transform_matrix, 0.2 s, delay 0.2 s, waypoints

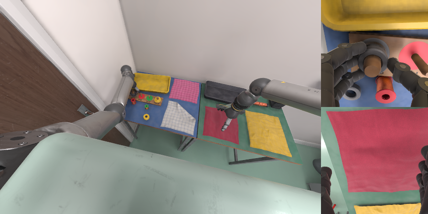R 513 -326 124, 0 1 -100, 100 -4 0, 126, tips 0 -75 145, 23 74 147, 0 74 147, -23 74 147. L 654 375 48, 1 2 -100, -4 -100 -2, 40, tips 0 27 145, 23 -20 145, 0 -30 147, -23 -21 145. Base. Camera 123 14 777, 51 11 -85, 22 -98 0
right matrix: 0.043 0.999 0.002 0.513 0.999 -0.043 0.007 -0.326 0.007 0.002 -1.000 0.124; gripper: 0.126; thumb: 0.000 -0.075 0.145; index: 0.023 0.074 0.147; middle: 0.000 0.074 0.147; ring: -0.023 0.074 0.147
left matrix: 0.999 -0.045 0.011 0.654 -0.045 -0.999 0.024 0.375 0.010 -0.025 -1.000 0.048; gripper: 0.040; thumb: 0.000 0.027 0.145; index: 0.023 -0.020 0.145; middle: 0.000 -0.030 0.147; ring: -0.023 -0.021 0.145
base: 0.000 0.000 0.000

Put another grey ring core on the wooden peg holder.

right matrix: 0.043 0.999 0.002 0.513 0.999 -0.043 0.007 -0.327 0.007 0.002 -1.000 0.124
left matrix: 0.999 -0.044 0.011 0.653 -0.045 -0.999 0.024 0.376 0.010 -0.025 -1.000 0.048; gripper: 0.025; thumb: 0.000 0.017 0.142; index: 0.023 -0.018 0.144; middle: 0.000 -0.018 0.144; ring: -0.023 -0.018 0.145
